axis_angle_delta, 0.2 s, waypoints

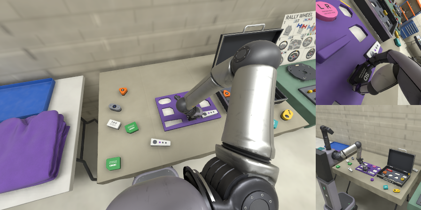R 382 -298 37, 1 0 -100, -1 -100 0, 43, tips 13 7 105, 20 63 106, 5 63 105, -9 36 47. Base. Head -14 57. Camera 118 -19 664, 52 -13 -84, -25 -97 0

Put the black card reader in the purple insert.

position: 0.1 -0.1 -1.1; rotation: -0.13 -0.84 -0.53 0.5; gripper: 2.8; thumb: 0.1 1.8 -0.2; index: -0.2 -0.9 -0.2; middle: 0.0 -0.9 -0.2; ring: 0.0 0.0 0.0
base: 0.0 0.0 0.0
